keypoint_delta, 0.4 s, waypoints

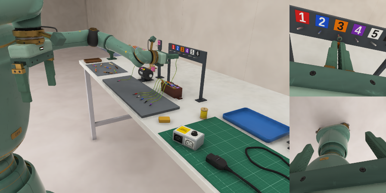R -278 200 536, 0 100 0, -10 0 -99, 110. L 158 233 1096, 88 7 46, 46 1 -89, 4. Base. Camera 416, 0 38 92, 100 0 0

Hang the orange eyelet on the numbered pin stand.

R500500500 L507501505499501504503501496 B500500500
